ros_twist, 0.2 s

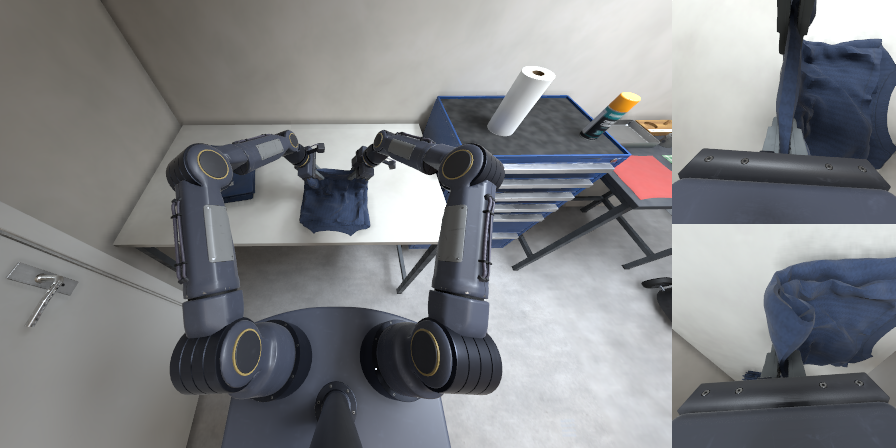R 686 -59 942, 24 46 -86, -96 0 -27, 9. L 686 61 943, 24 -45 -86, -96 0 -27, 9. Base. Head 0 57. Camera 45 0 1587, 54 0 -84, 0 -100 0

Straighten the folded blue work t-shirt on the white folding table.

right_twist: {linear: {x: 0.026, y: -0.004, z: -0.031}, angular: {x: 0.00, y: -0.04, z: 0.00}}
right_gripper: {position: 0.005}
left_twist: {linear: {x: 0.026, y: -0.001, z: -0.026}, angular: {x: 0.00, y: -0.04, z: 0.00}}
left_gripper: {position: 0.005}
cmd_vel: {linear: {x: 0.000, y: 0.000}, angular: {z: 0.00}}
head: {pan: 0.00, tilt: 0.00}
